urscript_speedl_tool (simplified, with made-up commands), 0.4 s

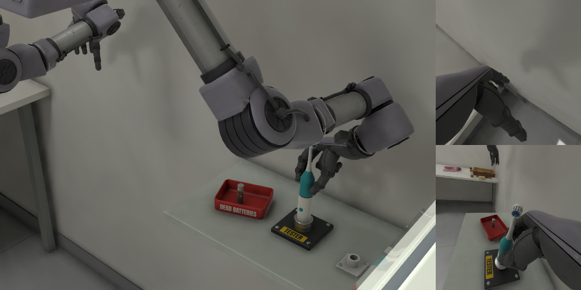R 195 690 1000, -39 91 -14, -34 0 94, 34, tips 15 22 124, 23 71 126, 5 71 126, -11 40 66, -27 37 59. L -337 622 1496, 2 100 5, 40 4 -92, 96, tips 15 12 123, 26 -105 124, 5 -106 125, -16 -106 122, -40 -102 103. Base. Camera 818, 0 52 86, 100 -1 0

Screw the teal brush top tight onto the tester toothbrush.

right: speedl(in_tool([0.001, 0.000, 0.001, 0.09, 0.00, -0.20]), a=5)
right: rq_move(165)
right: set_thumb([0.000, 0.000, 0.000])
right: set_index([0.000, 0.000, 0.000])
right: set_middle([0.000, 0.000, 0.000])
right: set_ring([0.000, 0.000, 0.000])
right: set_little([0.000, 0.000, 0.000])
left: speedl(in_tool([0.000, 0.000, 0.000, 0.00, 0.00, 0.00]), a=5)
left: rq_move(0)
left: set_thumb([0.000, 0.000, 0.000])
left: set_index([0.000, 0.000, 0.000])
left: set_middle([0.000, 0.000, 0.000])
left: set_ring([0.000, 0.000, 0.000])
left: set_little([0.000, 0.000, 0.000])
set_base([0.000, 0.000, 0.000])
